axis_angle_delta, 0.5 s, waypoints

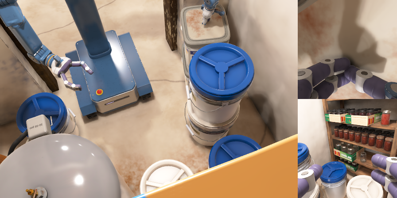R 586 -82 968, 75 63 -19, 65 -76 0, 66, tips 0 -42 146, 12 40 146, -12 40 146. L 276 634 697, -26 4 -96, 69 -69 -22, 0, tips 0 5 141, 12 -5 143, -12 -2 145. Camera 1345 49 2024, -47 8 -88, 33 94 -9

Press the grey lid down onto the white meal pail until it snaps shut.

right position: 0.3 0.4 -0.1; rotation: -0.83 0.55 0.03 0.3; gripper: 6.5; thumb: 0.0 0.0 0.0; index: 0.0 0.0 0.0; middle: 0.0 0.0 0.0
left position: -0.3 0.3 -1.1; rotation: -0.44 0.47 -0.77 1.7; thumb: 0.0 -2.2 -1.3; index: 0.0 2.1 -0.8; middle: 0.0 2.0 -1.2
